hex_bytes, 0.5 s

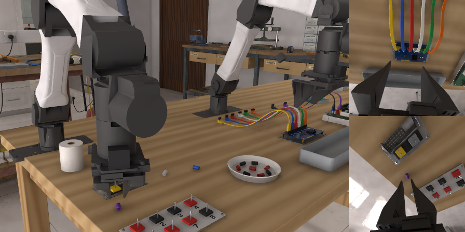R -94 277 493, -1 100 0, 97 0 23, 20. L 368 207 880, -1 100 1, 82 0 57, 75. Camera 1133, 0 28 96, 100 -1 0

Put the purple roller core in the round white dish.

8027FE92A81581173BB8B800800800800800800000
